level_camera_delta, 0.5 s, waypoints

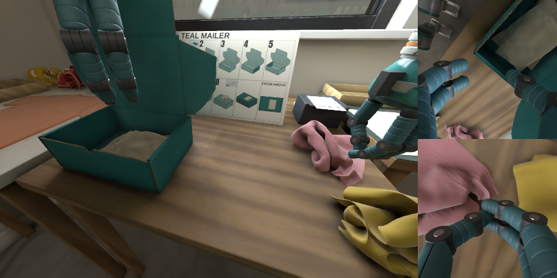R 276 168 203, 0 100 0, -3 0 -100, 0, tips 0 -1 143, 12 2 146, -12 2 145. L -111 46 189, -1 100 0, -40 0 92, 43, tips 0 31 145, 12 -30 146, -12 -30 146. Base. Head 0 35. Camera 246, 0 57 82, 100 0 0

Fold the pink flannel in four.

R504508502500488500517t500480501i500517502m500517502 L500499501500500500501t500500500i500499500m500499500 B500500500 E500500
